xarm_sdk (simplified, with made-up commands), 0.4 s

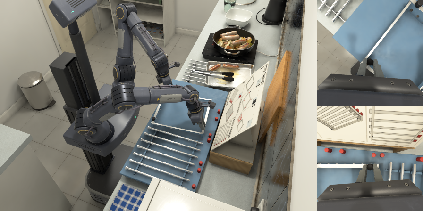R 593 25 123, 34 6 -94, 17 -99 0, 19. L 337 214 132, 17 13 -98, 62 -79 0, 19. Base. Camera 744 -814 1164, -29 62 -73, 92 38 -5
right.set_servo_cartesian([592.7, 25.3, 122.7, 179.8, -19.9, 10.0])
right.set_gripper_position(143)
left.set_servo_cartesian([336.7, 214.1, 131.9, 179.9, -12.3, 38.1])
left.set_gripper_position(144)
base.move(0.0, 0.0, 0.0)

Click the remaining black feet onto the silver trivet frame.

right.set_servo_cartesian([592.8, 25.6, 122.5, 179.8, -19.9, 10.0])
right.set_gripper_position(0)
left.set_servo_cartesian([309.8, 201.7, 121.3, 180.2, -12.0, 39.6])
left.set_gripper_position(0)
base.move(0.1, -0.1, 0.0)
